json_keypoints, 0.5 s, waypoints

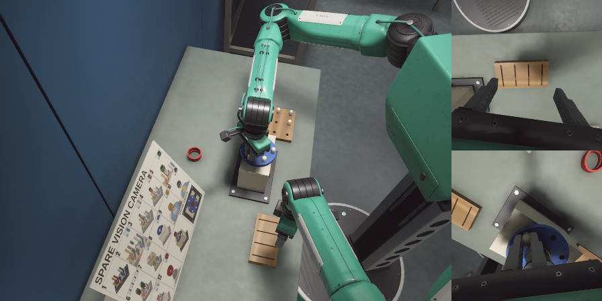R 489 -192 174, 0 0 -100, 34 -94 0, 13. L 453 62 177, 1 0 -100, 60 80 0, 90. Base. Camera 724 382 1115, -14 -54 -83, -98 21 3
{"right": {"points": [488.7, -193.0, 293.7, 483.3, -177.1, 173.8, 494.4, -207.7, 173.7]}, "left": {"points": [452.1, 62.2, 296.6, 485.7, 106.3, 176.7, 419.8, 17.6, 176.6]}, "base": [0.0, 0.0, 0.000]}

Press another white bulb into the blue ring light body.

{"right": {"points": [486.4, -193.7, 295.9, 479.3, -171.0, 175.9, 495.5, -215.7, 175.9]}, "left": {"points": [451.0, 61.8, 297.0, 484.7, 105.9, 177.1, 418.8, 17.3, 176.9]}, "base": [0.0, -0.1, 0.000]}
